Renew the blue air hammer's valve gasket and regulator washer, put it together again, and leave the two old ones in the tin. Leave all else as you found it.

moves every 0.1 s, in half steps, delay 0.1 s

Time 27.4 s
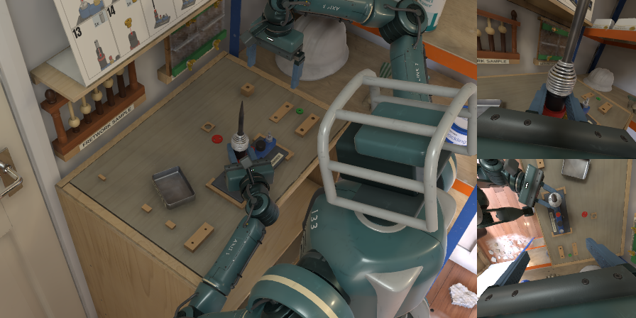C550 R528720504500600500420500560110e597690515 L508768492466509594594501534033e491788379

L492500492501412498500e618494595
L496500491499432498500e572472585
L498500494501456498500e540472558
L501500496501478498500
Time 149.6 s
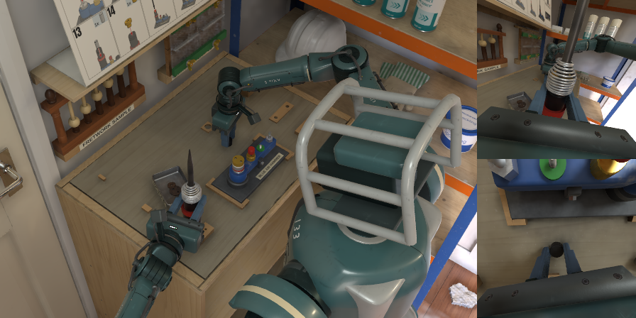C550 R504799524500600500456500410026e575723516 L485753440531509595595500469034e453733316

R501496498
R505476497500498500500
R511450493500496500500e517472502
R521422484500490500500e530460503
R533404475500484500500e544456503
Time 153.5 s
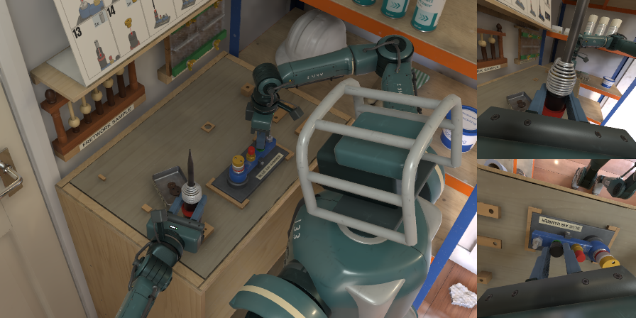C550 R525781508500600500480500402026e598716517 L485752440531509595595500469034e453733316

R500498500
hold
hold
hold
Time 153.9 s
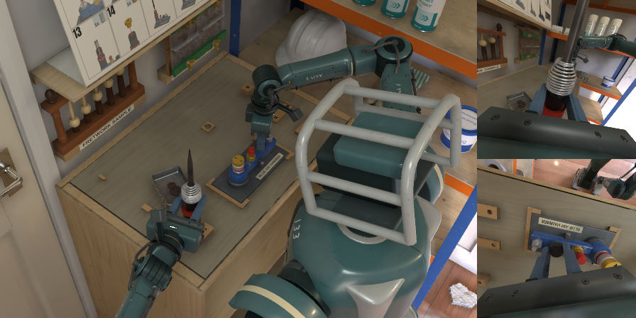C550 R525783508501600500480500402026e598716517 L485753440531509595595500469034e453733316

hold
hold
R498500501
hold
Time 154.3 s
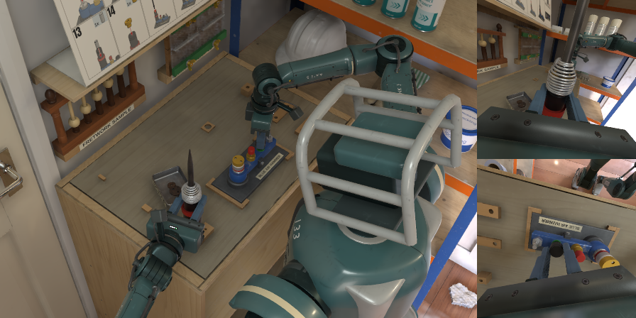C550 R525781508500600500480500402026e598716517 L485752440531509595595500469034e453733316

R496502501
hold
R496504501
R496506501
R498508501
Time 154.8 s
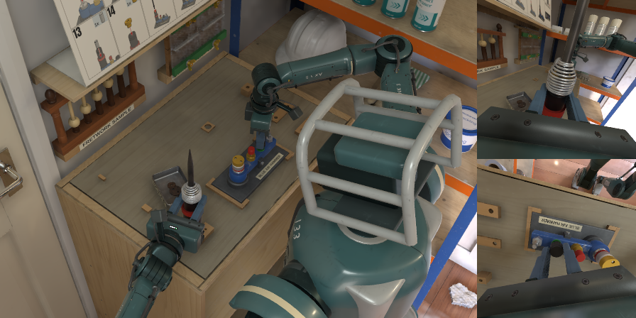C550 R525781508500600500480500402026e598716517 L485752440531509595595500469034e453733316

R500512500
R502514499
R500500500
R500494500
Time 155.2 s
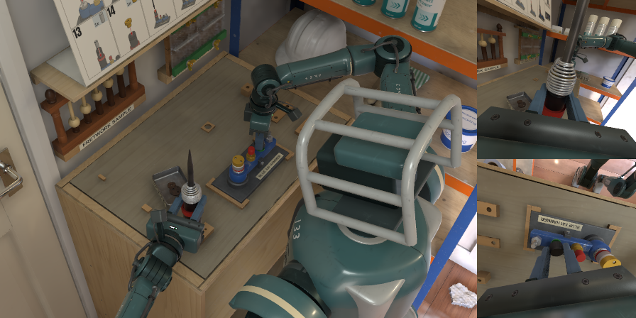C550 R524782508500600500480500402026e597716517 L485752440531509595595500469034e453733316

hold
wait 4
R502500499
hold
R502502499
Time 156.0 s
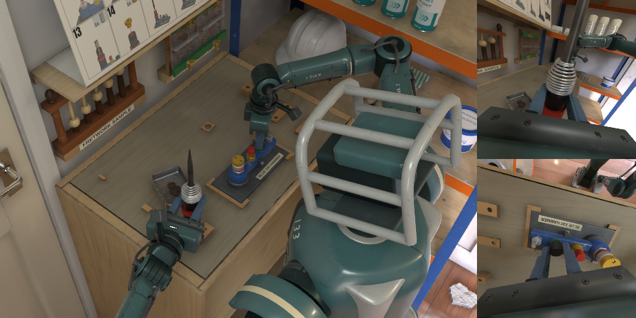C550 R524782508500600500480500402026e598716517 L485752440531509595595500469034e453733316

R504502499
R504504499
R504506499
R502508499
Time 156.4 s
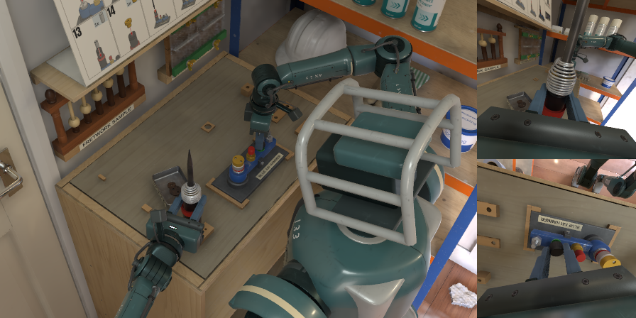C550 R524782508499600500480500402026e598716517 L485753440531509595595500469034e453733316

R502510499
hold
R500500500500500500500
R502500499
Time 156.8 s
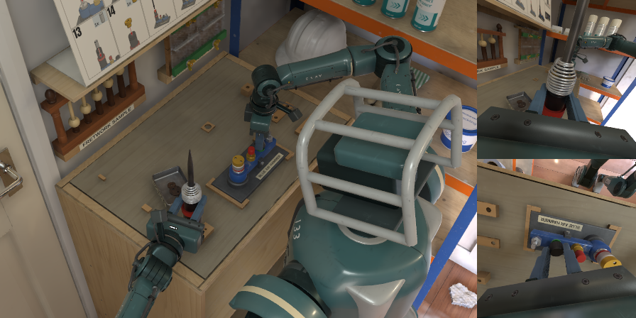C550 R524783508499600500480500402026e598717517 L485752440531509595595500469034e453733316

hold
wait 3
R502500499499500498500
hold
R502502499
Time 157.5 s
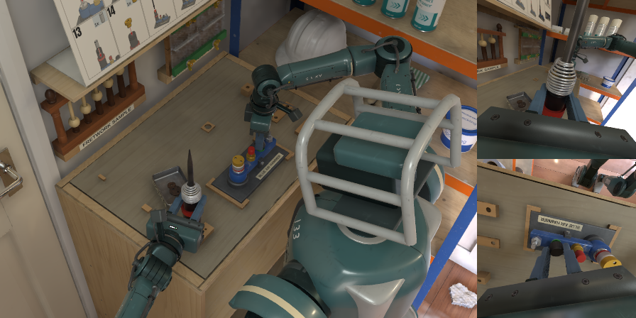C550 R524783508499600500480500402026e598717517 L485753440531509595595500469034e453733316

hold
R500504500
R500506500
R502508499
R502510499
R500500500
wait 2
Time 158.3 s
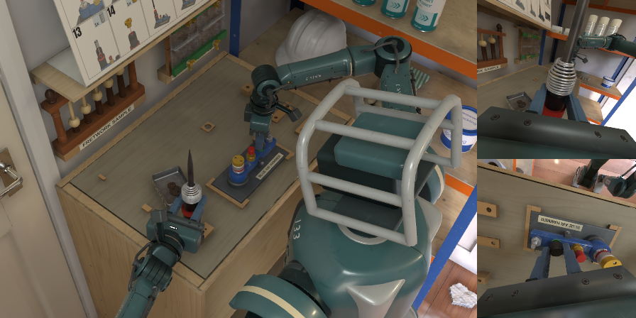C550 R524783508500600500480500402026e598717517 L485753440531509595595500469034e453733316

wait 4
R500502500
hold
R499502502
R499504502
R499506502
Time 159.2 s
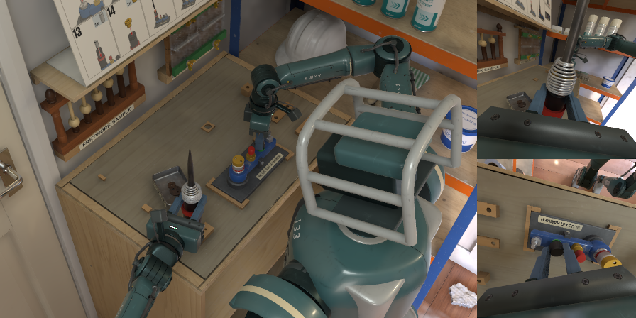C550 R524783508500600500480500402026e597717517 L485752440531509595595500469034e453733316

R499508502
R499510502
R499500502
hold
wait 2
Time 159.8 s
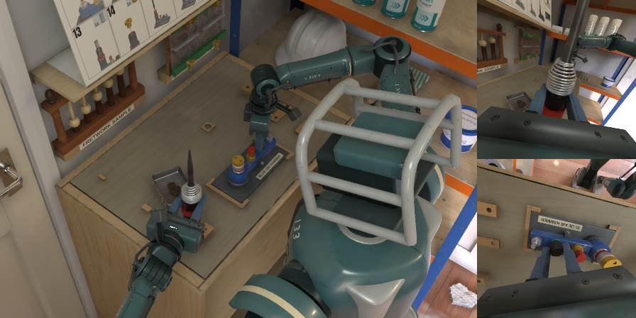C550 R524783508500600500480500402026e597717517 L485753440531509595595500469034e453733316

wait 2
R499502502
R499502504
hold
R499504504
R499506504
R499508504
R499510504
R501500502500500500500
R499502504
hold
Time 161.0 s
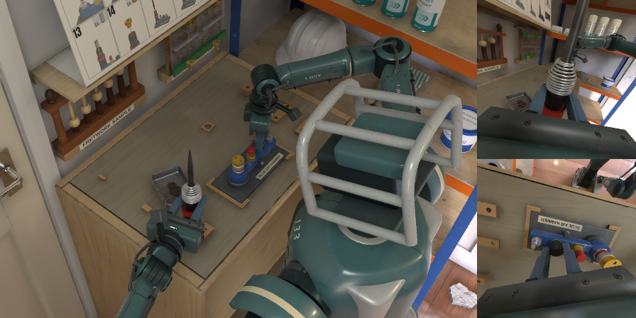C550 R524783508500600499480499402026e597717517 L485753440531509595595500469034e453733316

hold
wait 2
R499502504502500501500
hold
R501504504
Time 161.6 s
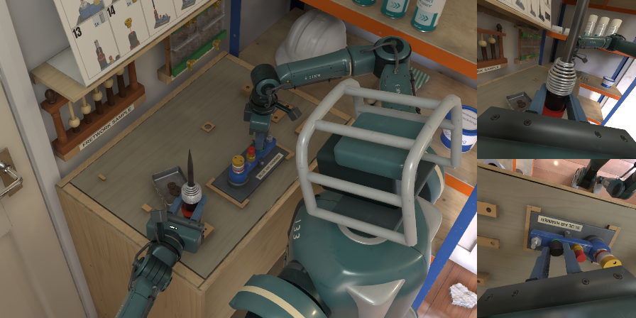C550 R524783508500600499480499402026e597717517 L485752440531509595595500469034e453733316

R501504502
R502504499
R502506499
R502510499
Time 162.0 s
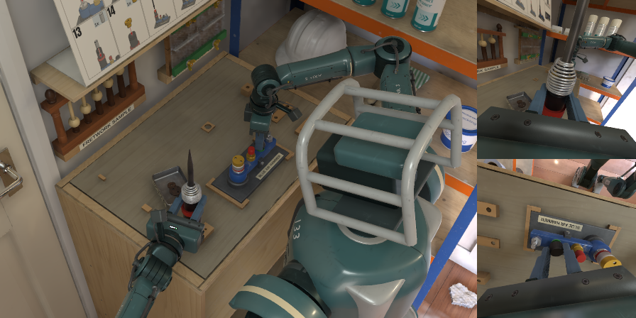C550 R524783508500600500480500402026e598717517 L485752440531509595595500469034e453733316

hold
R500500500
R502500499
hold
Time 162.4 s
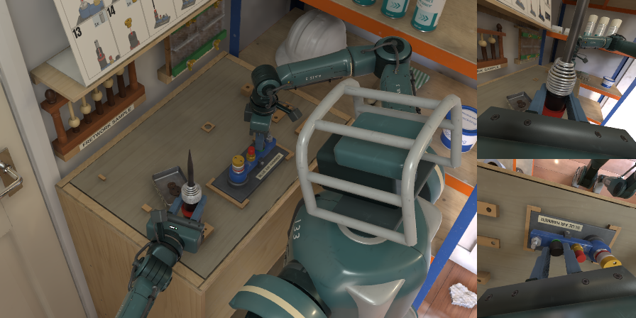C550 R524783508500600500480500402026e598717517 L485753440531509595595500469034e453733316

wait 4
R504500499
hold
R506500498
hold
R506500498
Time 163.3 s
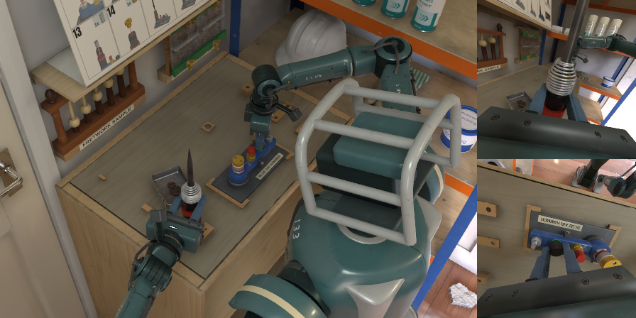C550 R524783508499600500480500402026e598717517 L485753440531509595595500469034e453733316

hold
hold
hold
hold
